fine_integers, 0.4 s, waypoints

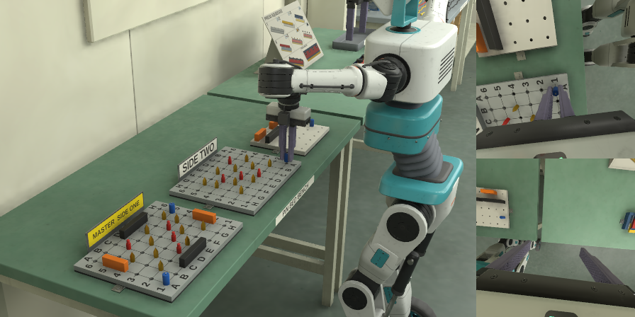R 360 -423 279, 0 0 -100, 0 -100 0, 128. L 339 202 26, 0 0 -100, -100 -5 0, 14. Base. Camera -422 1834 856, 45 -79 -42, -87 -50 -1
35976,-42282,27861,-31414,25,-10,12800,33885,20162,2579,-22793,21581,-59,1441,0,0,0

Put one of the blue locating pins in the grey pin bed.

35900,-42237,27831,-31412,30,-6,12800,33889,20144,1708,-22836,21618,38,45,19,-1,-2
